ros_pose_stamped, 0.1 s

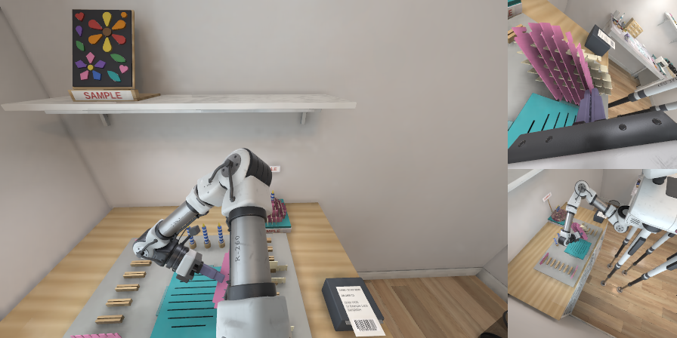R 545 87 128, -19 -86 -47, -67 -23 70, 1. Base. Camera 261 -3 652, 87 -3 -49, -4 -100 0
pose: {position: {x: 0.5448, y: 0.0868, z: 0.1279}, orientation: {x: 0.777, y: -0.363, z: 0.110, w: 0.503}}
gripper: {position: 0.0007}
base: {forward: 0.0000, left: 0.0000, turn_left: 0.000}

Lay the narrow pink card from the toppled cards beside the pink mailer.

pose: {position: {x: 0.5466, y: 0.0866, z: 0.1272}, orientation: {x: 0.769, y: -0.370, z: 0.102, w: 0.511}}
gripper: {position: 0.0000}
base: {forward: -0.0001, left: 0.0001, turn_left: 0.000}
